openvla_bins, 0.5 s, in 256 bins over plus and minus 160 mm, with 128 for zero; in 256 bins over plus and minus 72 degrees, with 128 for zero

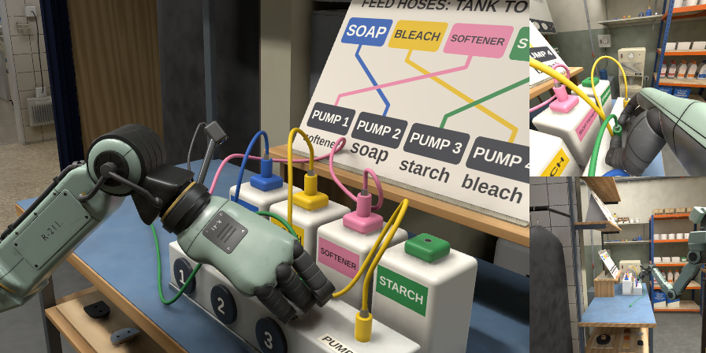R 48 139 675, 51 63 59, 60 23 -76, 13, tips 22 34 128, 23 79 130, 8 52 90, -14 48 80. Base. Camera 443, 0 -95 -32

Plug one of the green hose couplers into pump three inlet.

128 115 125 130 127 129 26 128 128 128 128 128 128 128 128 128 128 128 128 128 128 128
